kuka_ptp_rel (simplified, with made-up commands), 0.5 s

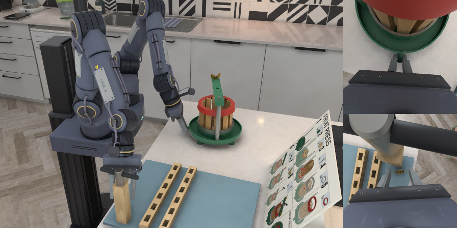R joints -11 15 -59 117 -41 24 69, 311 -539 74, 8 -43 -90, -98 -17 0, 50. L joints -47 47 -1 109 -54 39 101, 403 -55 33, 36 7 -93, 19 -98 1, 13. Torso joints 577. Base. Camera 643 -1261 789, -21 85 -49, 97 23 -1

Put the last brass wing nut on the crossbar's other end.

R: PTP_REL {A1 3.42, A2 4.10, A3 1.48, A4 0.70, A5 1.58, A6 -4.72, A7 0.28}
L: GRIP(0.0)
